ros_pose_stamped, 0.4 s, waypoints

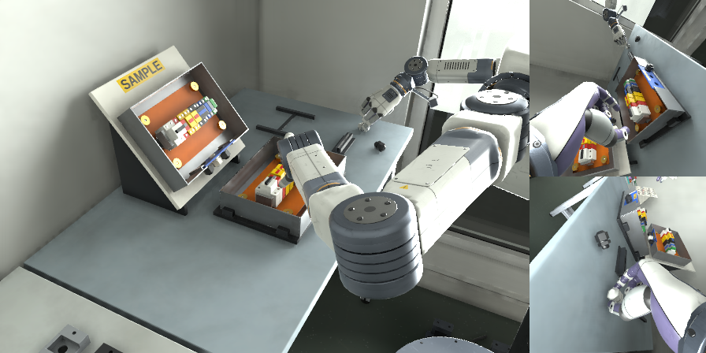R 577 -275 18, 48 19 -86, -11 98 15, 11, tips 15 29 124, 16 65 126, 6 44 74, -10 40 66, -21 39 59. L 430 280 193, 52 -1 -85, -24 96 -16, 20, tips 15 -23 124, 15 -72 125, 7 -44 74, -10 -40 66, -21 -39 60. Base. Camera -140 972 837, 55 -60 -59, -73 -68 0
right_pose: {position: {x: 0.5771, y: -0.2749, z: 0.0179}, orientation: {x: -0.033, y: 0.963, z: 0.088, w: 0.251}}
right_gripper: {position: 0.0105}
right_thumb: {thumb_x: 0.0145, thumb_y: 0.0289, thumb_z: 0.1244}
right_index: {index_x: 0.0156, index_y: 0.0653, index_z: 0.1257}
right_middle: {middle_x: 0.0061, middle_y: 0.0436, middle_z: 0.0740}
right_ring: {ring_x: -0.0099, ring_y: 0.0403, ring_z: 0.0656}
right_little: {little_x: -0.0212, little_y: 0.0391, little_z: 0.0588}
left_pose: {position: {x: 0.4299, y: 0.2798, z: 0.1925}, orientation: {x: -0.139, y: 0.952, z: -0.043, w: 0.268}}
left_gripper: {position: 0.0200}
left_thumb: {thumb_x: 0.0154, thumb_y: -0.0225, thumb_z: 0.1241}
left_index: {index_x: 0.0149, index_y: -0.0716, index_z: 0.1250}
left_middle: {middle_x: 0.0066, middle_y: -0.0435, middle_z: 0.0740}
left_ring: {ring_x: -0.0096, ring_y: -0.0404, ring_z: 0.0659}
left_little: {little_x: -0.0209, little_y: -0.0394, little_z: 0.0596}
base: {forward: 0.0000, left: 0.0000, turn_left: 0.000}

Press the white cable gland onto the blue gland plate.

right_pose: {position: {x: 0.5769, y: -0.2720, z: 0.0457}, orientation: {x: -0.042, y: 0.964, z: 0.076, w: 0.253}}
right_gripper: {position: 0.0000}
right_thumb: {thumb_x: 0.0158, thumb_y: 0.0415, thumb_z: 0.1205}
right_index: {index_x: 0.0175, index_y: 0.0527, index_z: 0.1208}
right_middle: {middle_x: 0.0062, middle_y: 0.0436, middle_z: 0.0688}
right_ring: {ring_x: -0.0098, ring_y: 0.0402, ring_z: 0.0604}
right_little: {little_x: -0.0204, little_y: 0.0392, little_z: 0.0548}
left_pose: {position: {x: 0.4302, y: 0.2796, z: 0.1924}, orientation: {x: -0.139, y: 0.952, z: -0.043, w: 0.268}}
left_gripper: {position: 0.0202}
left_thumb: {thumb_x: 0.0153, thumb_y: -0.0227, thumb_z: 0.1241}
left_index: {index_x: 0.0157, index_y: -0.0721, index_z: 0.1251}
left_middle: {middle_x: 0.0065, middle_y: -0.0439, middle_z: 0.0735}
left_ring: {ring_x: -0.0097, ring_y: -0.0404, ring_z: 0.0661}
left_little: {little_x: -0.0214, little_y: -0.0394, little_z: 0.0594}
